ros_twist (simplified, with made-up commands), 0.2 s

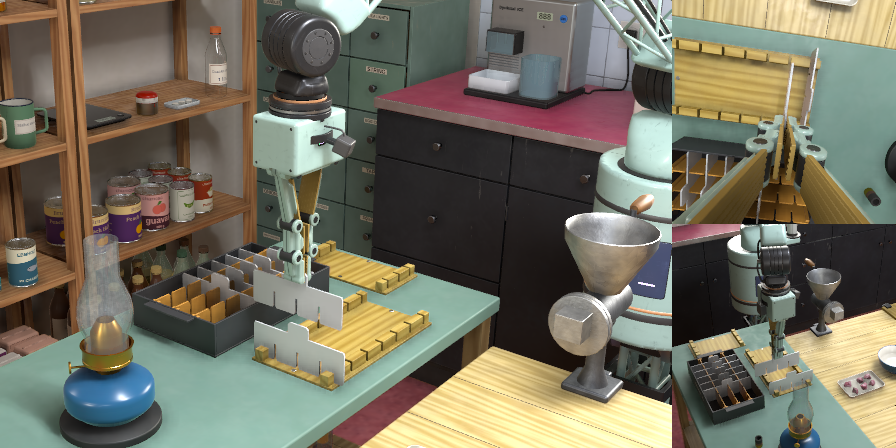R 856 -262 149, 0 0 -100, 100 2 0, 1. Camera 1943 627 747, -75 -56 -35, -61 79 3

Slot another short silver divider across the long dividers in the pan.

twist: {linear: {x: 0.022, y: -0.199, z: 0.038}, angular: {x: 0.00, y: 0.00, z: 0.00}}
gripper: {position: 0.000}
